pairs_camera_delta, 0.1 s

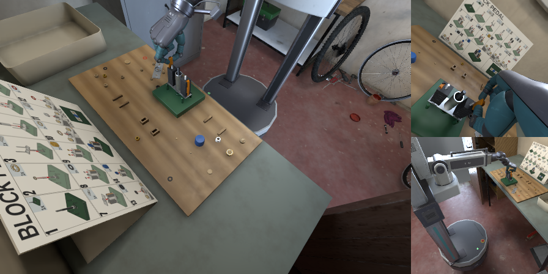R -107 -226 566, -11 50 86, -74 54 -41, 0, tips 18 35 104, 19 60 104, 6 32 73, -8 28 67, -17 31 59. Base. Camera 1325, 11 -49 -86

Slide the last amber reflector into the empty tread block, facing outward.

position x=-2 y=+7 z=+11 rotation rx=+0.0 ry=+0.0 rz=+0.0 thumb thumb_x=+0 thumb_y=+2 thumb_z=-2 index index_x=+0 index_y=-4 index_z=-3 middle middle_x=+0 middle_y=+0 middle_z=+0 ring ring_x=+0 ring_y=+0 ring_z=-2 little little_x=+1 little_y=+0 little_z=+1 | base forward=+0 left=+0 turn_left=+0.0
